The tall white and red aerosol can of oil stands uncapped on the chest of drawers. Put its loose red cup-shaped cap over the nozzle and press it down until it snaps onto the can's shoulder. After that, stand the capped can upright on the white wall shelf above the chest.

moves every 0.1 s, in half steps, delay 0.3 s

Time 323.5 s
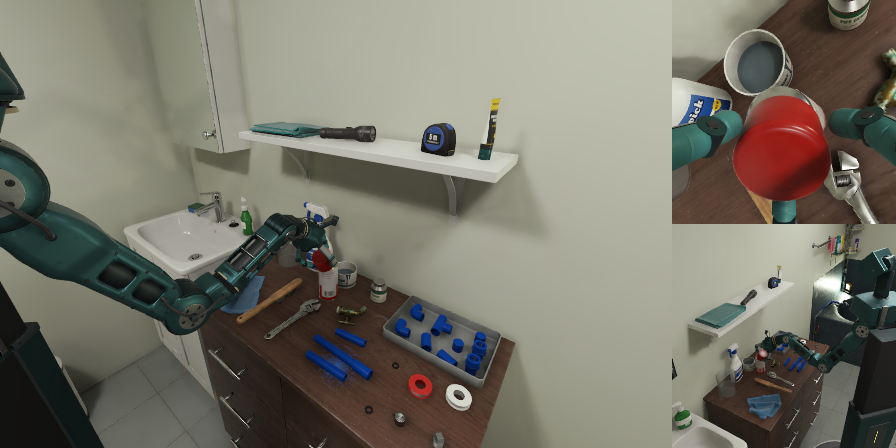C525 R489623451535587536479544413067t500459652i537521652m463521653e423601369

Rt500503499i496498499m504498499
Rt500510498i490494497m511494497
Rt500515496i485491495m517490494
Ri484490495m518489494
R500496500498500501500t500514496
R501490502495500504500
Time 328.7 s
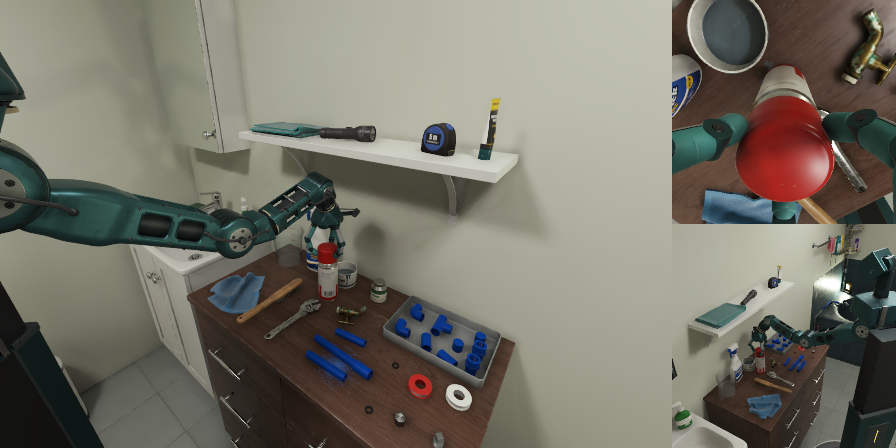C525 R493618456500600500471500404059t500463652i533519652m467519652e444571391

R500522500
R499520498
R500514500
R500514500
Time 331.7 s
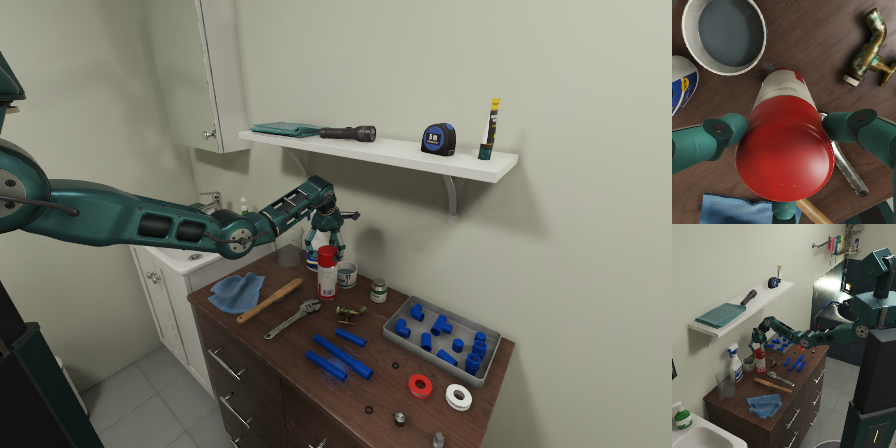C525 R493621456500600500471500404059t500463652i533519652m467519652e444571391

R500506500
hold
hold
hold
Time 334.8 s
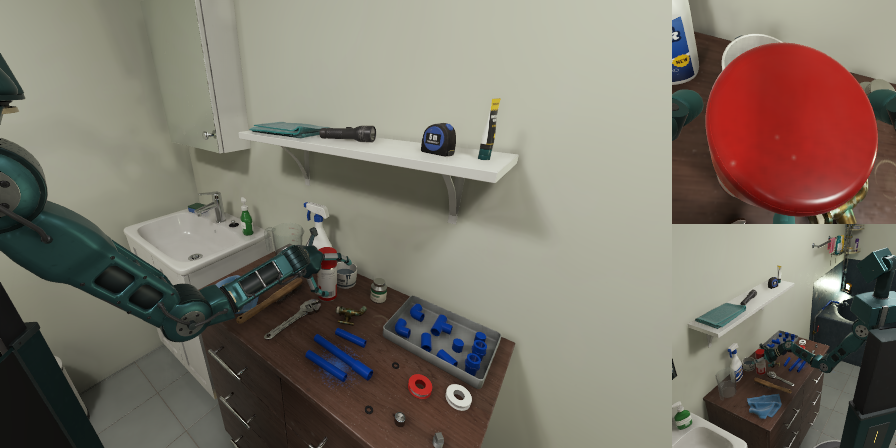C525 R495637453557566548558509419123t500431653i560535653m440535652e424602365

R505502506501492492500
hold
R499500498
hold
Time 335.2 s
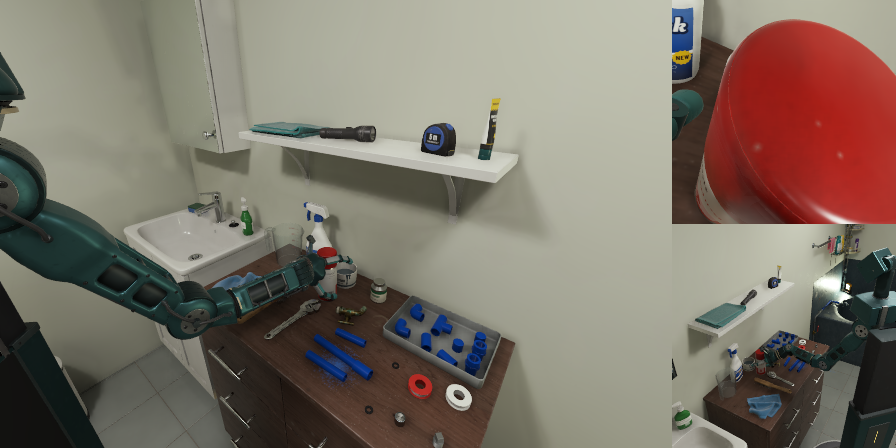C525 R498641456560555559570501428123t500431653i560535653m440535652e427600366

hold
hold
Rt500506500i496498500m504498500
hold
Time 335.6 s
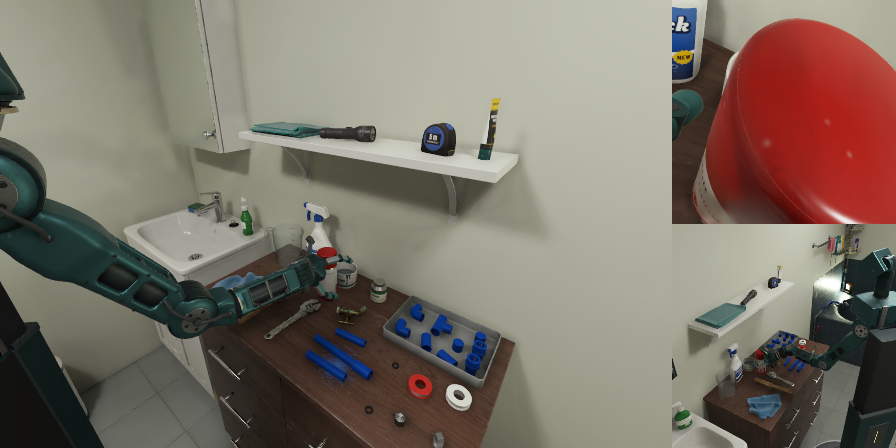C525 R498641456559554560571500430123t500431653i560535653m440535652e427600366

Ri496498500m504497500
Ri496498500m504497500
Ri496498500m504497500
Rt500501500i496498500m504497500
Rt500502500i496498500m505497500
Rt500503500i496498500m505497500
Rt500504500i496498500m505497500
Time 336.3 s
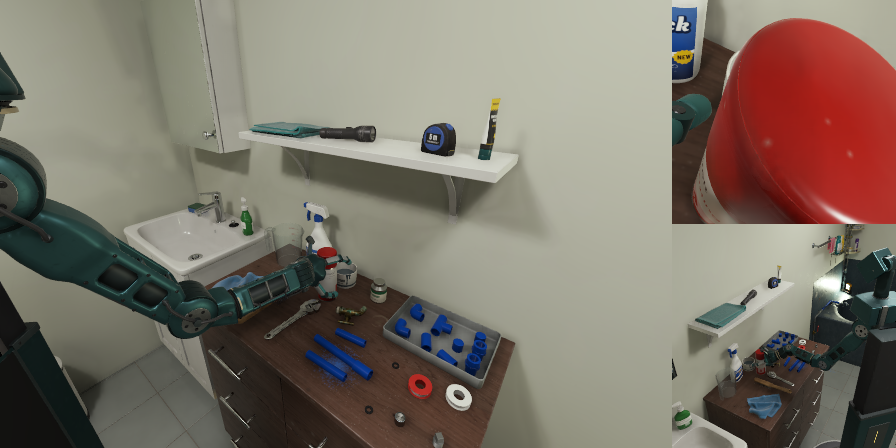C525 R498641456559554560571500430109t500436653i554531653m446531652e427600366

Rt500504500i496498500m505497500
Rt500503500i496498500m504497500
Rt500503500i496498500m505497500
Rt500503500i496498500m504497500
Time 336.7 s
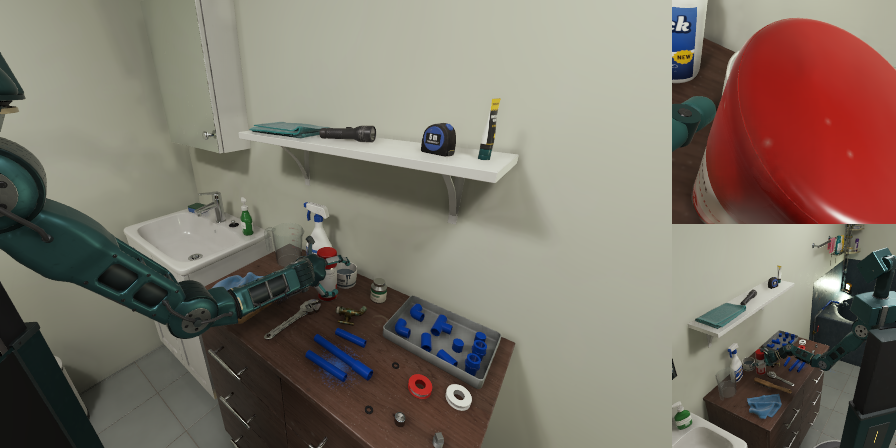C525 R498641456559554560571500430099t500440653i550529653m452528652e427600366

Rt500504500i496498500m504497500
Rt500504500i496498500m499500500
Rt500505500i496498500
Rt500505500i496498500
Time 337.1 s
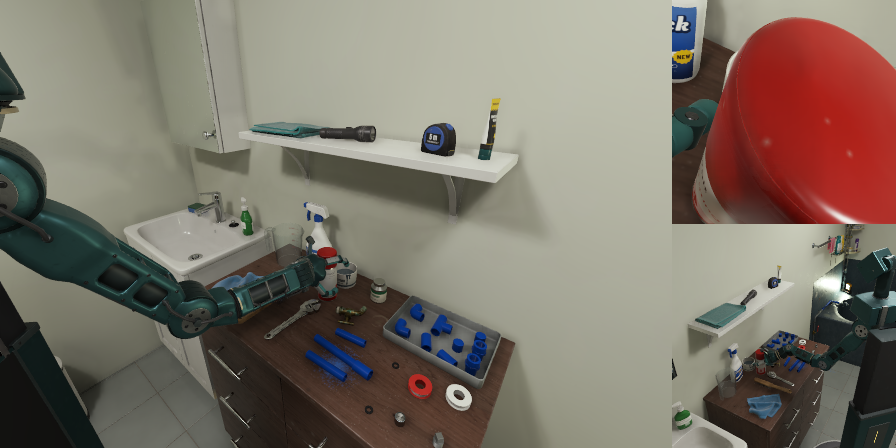C525 R498641456559554560571500430090t500444653i545526653m456525652e427600366

Rt500505500i496497500
Rt500499500i496497500
Rt500499500i496497500
Ri496497500
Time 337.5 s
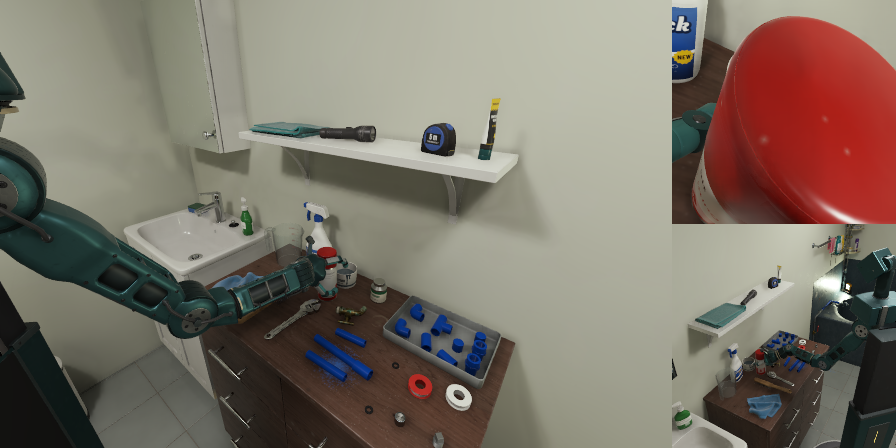C525 R498641456559554560571500430083t500449653i541524653m455526652e427600366

Ri495497500
R500500500i495497500
Ri495497500
Ri495497500
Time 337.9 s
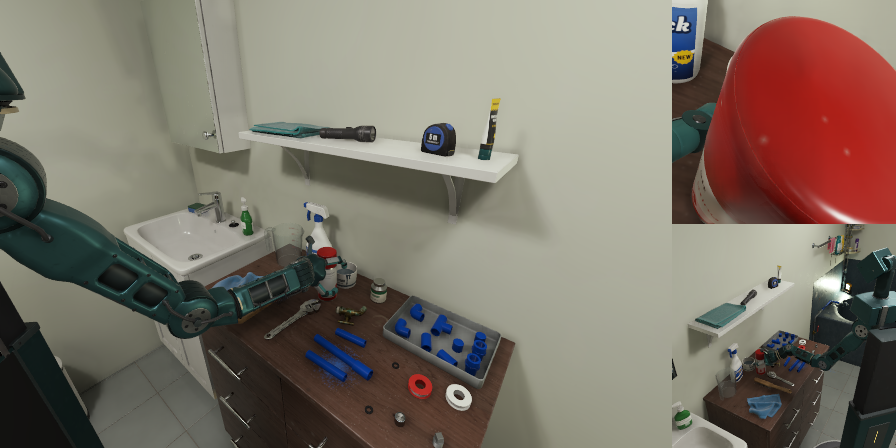C525 R498641456559554560571500430080t500449653i536521653m455526652e427600366

Ri495497500
Ri495497500
Ri495497500
Ri495497500
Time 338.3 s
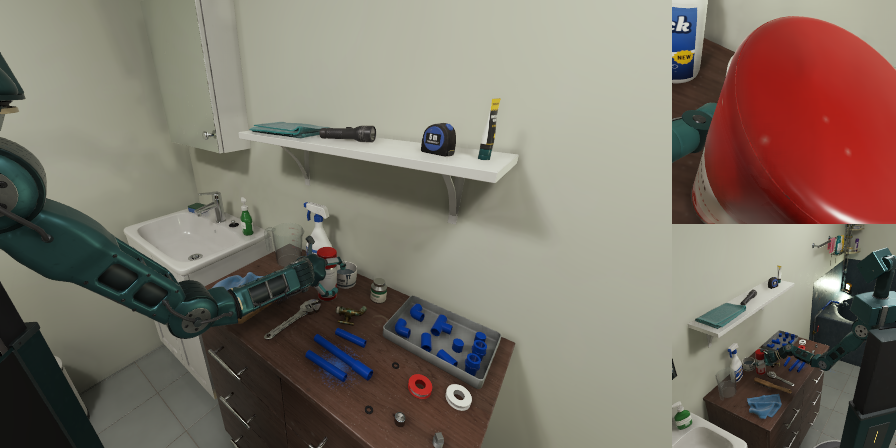C525 R498641456559554560571500430076t500449653i530518653m455526652e427600366

Ri495497500
Ri495497500
Ri495497500
Ri495497500
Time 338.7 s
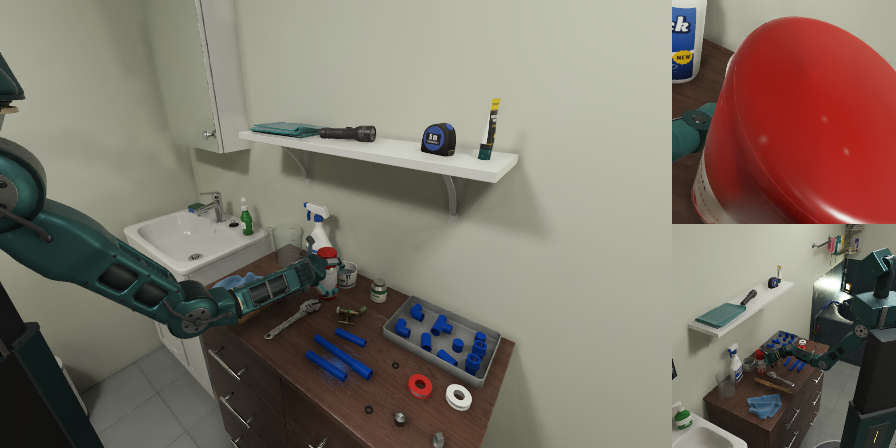C525 R498641456559554560571500430072t500448653i525514653m455526652e427600366

Ri495497500
Ri495497500
Ri494497499
Ri494497499
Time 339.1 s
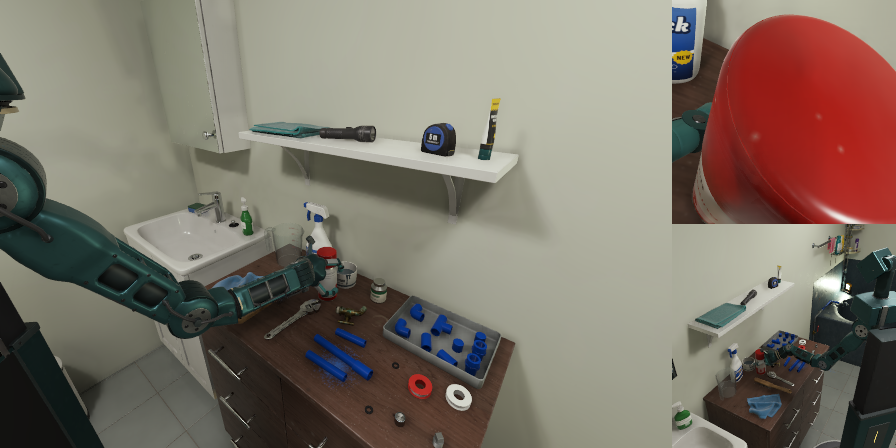C525 R498641456559554560571500430068t500448653i520512653m455526652e427600366

Ri494497499
Rt500503500i497498499m504498500
Rt500508499i493496496m509495499
Rt500512498i489493493m514492498
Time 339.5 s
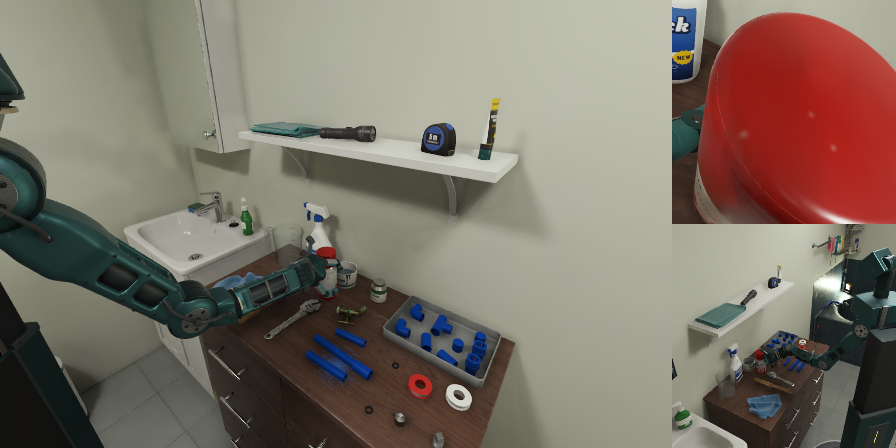C525 R498641456559554560571500430065t500448653i516509653m455526652e427600366

Rm511493498
R500488500t500510499i490494494
R499466496m508495499
R498438491i491494495m507495499
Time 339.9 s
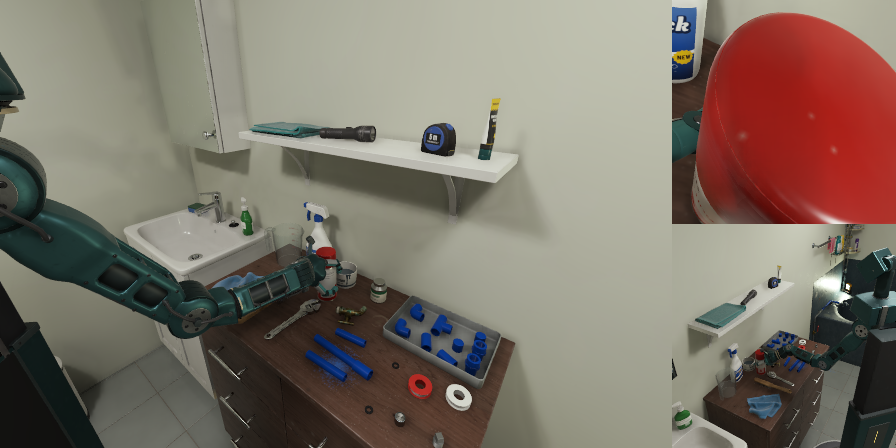C525 R498641456559554560571500430058t500450652i514508652m460523652e427600366

R495414481i492494495m507495499
R492398471i492494495m506495499
R491394464500502500500i492493495m506495499
R491394461500504500500i492493495m506495499
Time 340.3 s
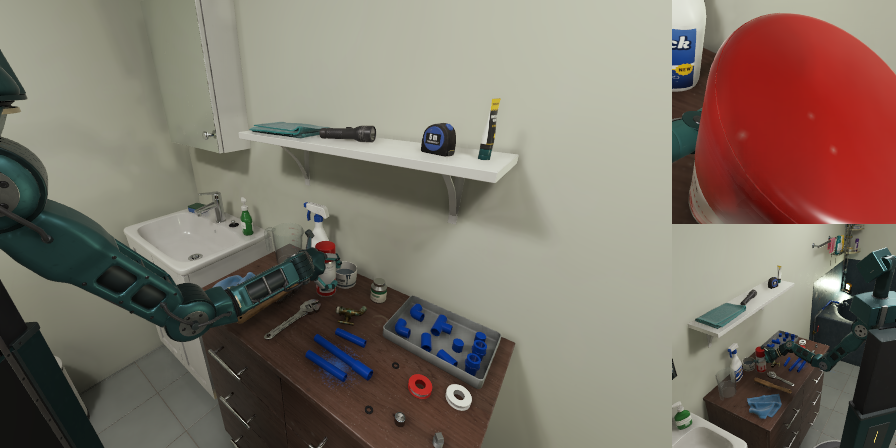C525 R498633455559554560571500430057t500450652i513508651m461523652e426601365

R490394459i493493495m506495499
R492394458501504502500i493493495m506495499
R492394458i493492495m506494499
R493392457500504500500i493492495m506494499
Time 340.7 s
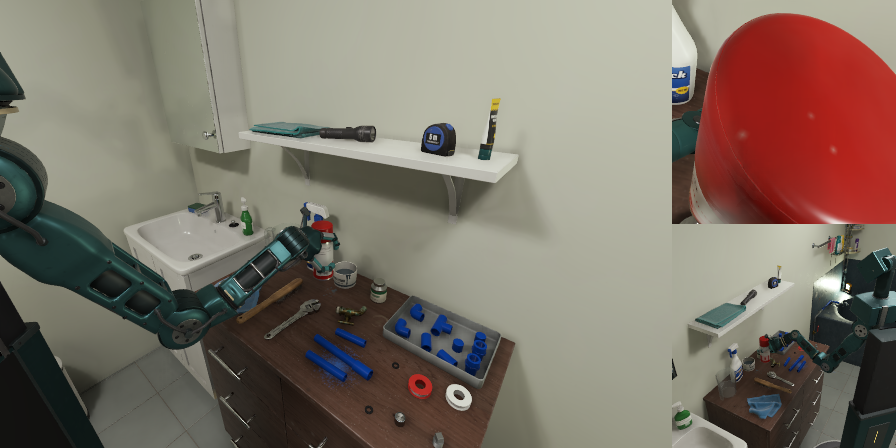C525 R496612447560554559570500429057t500450652i513508651m461523652e425603362

R493392457i493492495m506494499
R494394458502504499500i494492496m506494499
R499394460503504497500i494491496m506494499
R500392462503504497500i494491496m505494499
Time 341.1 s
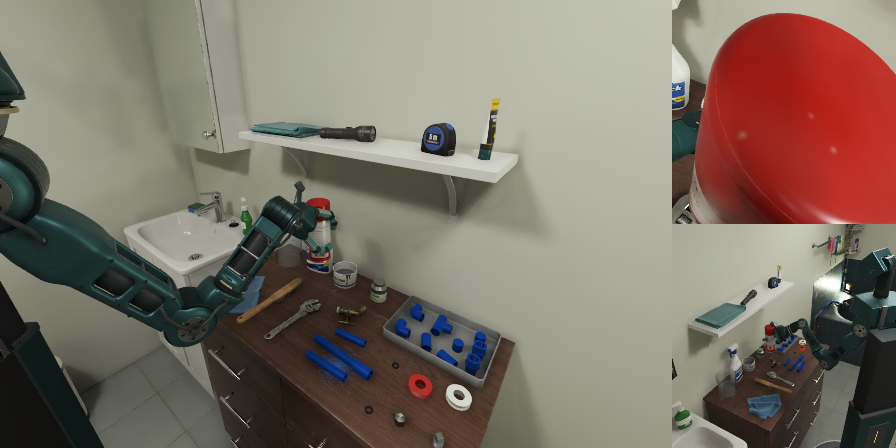C525 R494590438561554557568500427057t500450652i513508651m461523652e428601362

R501390460503504497500i494491495m505494499
R503392462503504495500i494491495m505494499
R505392465505504493500i494491495m505494499
R508392468505502493500i495491496m505494499
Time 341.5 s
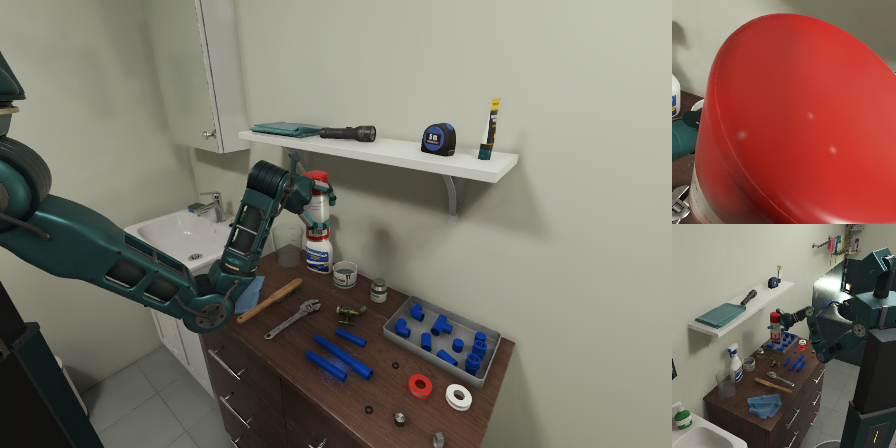C525 R493568430564552556566500425057t500450652i513507652m461523652e437595365

R510392471505502496500i495491496m505494499
R515392475505504496500i495491496m504494499
R521390478503504497500i495491496m504494499
R526392484502504499500i495491496m504494499
